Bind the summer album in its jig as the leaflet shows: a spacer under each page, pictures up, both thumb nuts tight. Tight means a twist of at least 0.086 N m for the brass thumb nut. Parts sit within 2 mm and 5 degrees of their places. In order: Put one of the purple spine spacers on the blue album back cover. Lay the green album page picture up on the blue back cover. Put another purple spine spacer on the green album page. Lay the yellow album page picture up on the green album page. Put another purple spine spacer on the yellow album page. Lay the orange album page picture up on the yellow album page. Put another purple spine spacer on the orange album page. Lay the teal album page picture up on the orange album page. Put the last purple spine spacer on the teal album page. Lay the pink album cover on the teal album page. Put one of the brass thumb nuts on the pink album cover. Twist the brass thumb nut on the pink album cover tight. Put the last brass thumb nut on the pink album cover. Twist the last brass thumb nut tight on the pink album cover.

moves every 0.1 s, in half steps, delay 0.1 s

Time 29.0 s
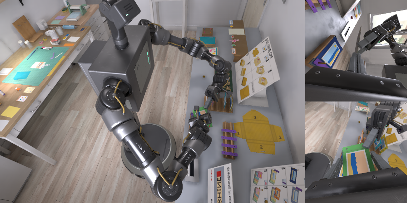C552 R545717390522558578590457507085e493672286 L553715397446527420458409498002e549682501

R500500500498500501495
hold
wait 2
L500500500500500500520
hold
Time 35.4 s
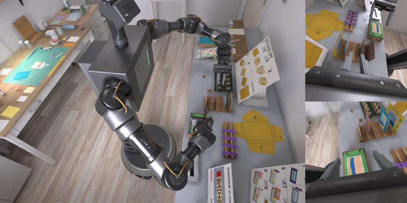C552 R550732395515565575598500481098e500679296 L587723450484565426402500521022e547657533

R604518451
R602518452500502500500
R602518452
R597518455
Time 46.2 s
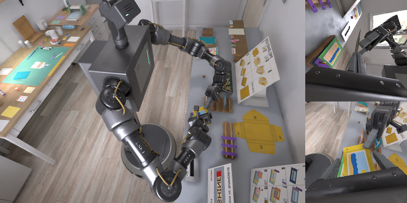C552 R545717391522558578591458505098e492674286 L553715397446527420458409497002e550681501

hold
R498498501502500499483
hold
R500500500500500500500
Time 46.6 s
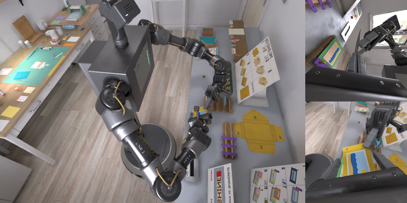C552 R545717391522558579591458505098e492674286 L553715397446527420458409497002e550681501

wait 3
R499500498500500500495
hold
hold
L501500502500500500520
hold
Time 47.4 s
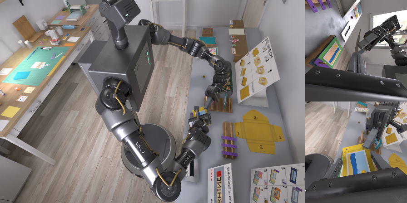C552 R545717391522557579591458505085e492674286 L553715397446527420458409497002e550681501

hold
hold
hold
hold
L504496507
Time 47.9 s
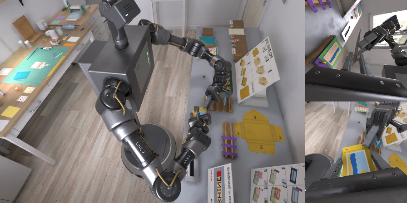C552 R545717390522558579591458505085e492674286 L553715397446527420458409497022e550681501

L512492519
L523490540498500497500
L529488565499502491500
R499504503499502503500 L522494583498506478500
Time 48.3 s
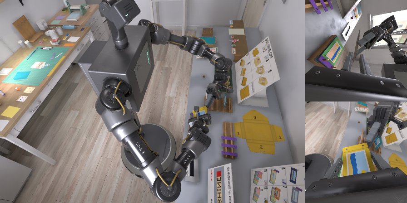C552 R545717390522558579591458505085e492674286 L556713403447528420457410498022e550680503

R498510501500506507500 L504506592498510459500
R496522500501510516500 L485518592495512447500
R494532499501516528500 L479522591494512442500
R493542500502520537500 L476522590495512439500
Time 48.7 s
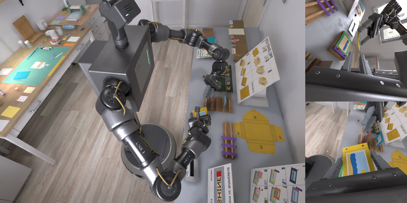C552 R545720390522559578594465501085e492675287 L556715421452541422432426503022e548673519

R493548500501524539500 L481522590495512439500
R492548498502522537500 L480520588494514442500
R493542497501520532500 L480520588495514444500
R494534499502514525500 L481518585495512444500
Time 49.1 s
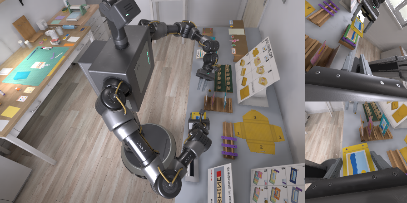C552 R543730390517563575598491485085e492679290 L552719439466556424409461512022e539668538

R497524499501508513500 L483518582496512446500
R500516500500504504500 L486514568496510455500
L489510550497506469500
L494506528498504482500
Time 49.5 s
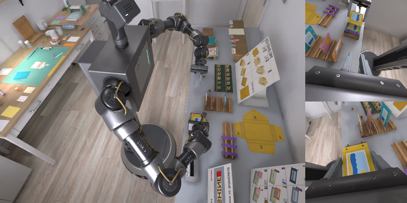C552 R543734390516564575598500480085e492681291 L548723454481563425402495520022e526661553

hold
hold
L500500500500500500500
L500500500
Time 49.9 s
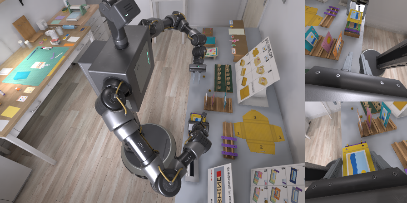C552 R543734390516564575598500480085e492681291 L548723456484564425402500521022e523660556

hold
hold
R503500512
R504502526
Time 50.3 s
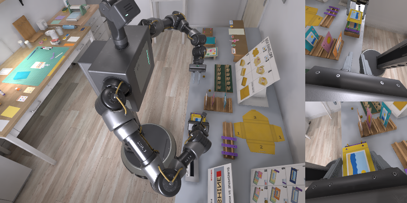C552 R543734390516564575598500480085e492681291 L548723456484564425402500521022e523660556

R506504536
R505504535
R505504523
R503504512
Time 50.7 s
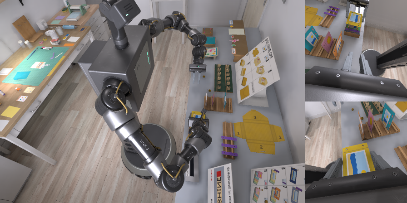C552 R544735397516564575598500480085e495683295 L548723456484564425402500521022e523660556

R500506504
R498508501
R500512500
R500514500
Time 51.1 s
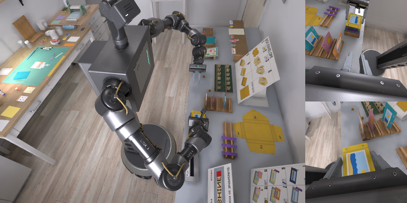C552 R544737398516564575598500480085e496684297 L548723456484564425402500521022e523660556

R500518500
R500522500
R500524500
R499524498
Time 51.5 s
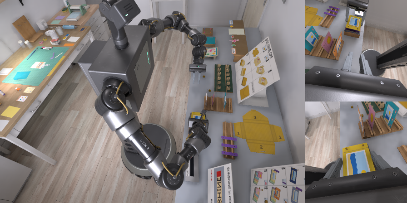C552 R544741398516564575598500480085e495686298 L548723456484564425402500521022e523660556

R499516498
R500508500500500500514
R500502500500500500513
hold
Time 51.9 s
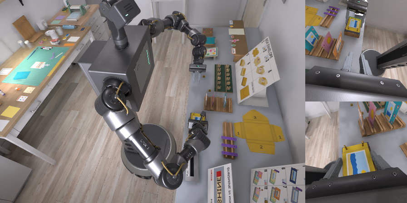C552 R544744398516564575598500480091e494687299 L548723456484564425402500521022e523660556

hold
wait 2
R500482500
R503462498498500501500
R516442488497500502500
